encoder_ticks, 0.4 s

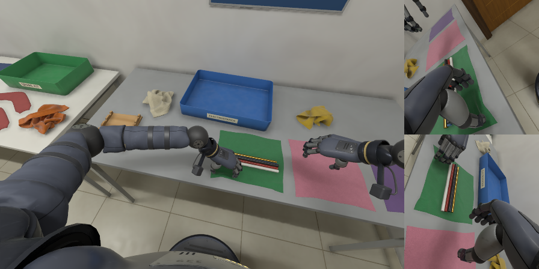R joints 2 51 5 119 70 -77 -46, 459 -329 161, 24 -15 -96, 48 88 -2, 66, tips 15 6 124, 21 87 126, 4 87 125, -12 87 122, -27 90 109. L joints 58 30 -88 101 74 -46 -23, 413 -25 42, 0 -2 -100, -1 100 -2, 66, tips 15 -6 124, 21 -87 126, 4 -87 125, -13 -88 122, -28 -89 109. Torso joints 794. Base. Head 10 52. Camera 124 13 648, 60 11 -79, 17 -98 0
2076,2628,2110,3399,2842,1174,1530,66,15,6,124,21,87,126,4,87,125,-12,87,122,-27,90,109,2707,2386,1050,3201,2886,1522,1792,66,15,-6,124,21,-87,126,4,-87,125,-13,-88,122,-28,-89,109,794,0,0,2048,2162,2641

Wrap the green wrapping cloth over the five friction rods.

2110,2621,2125,3370,2936,1071,1630,66,15,6,124,21,87,126,4,87,125,-12,87,122,-27,89,109,2718,2386,1038,3202,2890,1530,1796,65,15,-6,124,21,-87,126,4,-87,125,-12,-88,122,-28,-90,109,793,0,0,2048,2163,2640
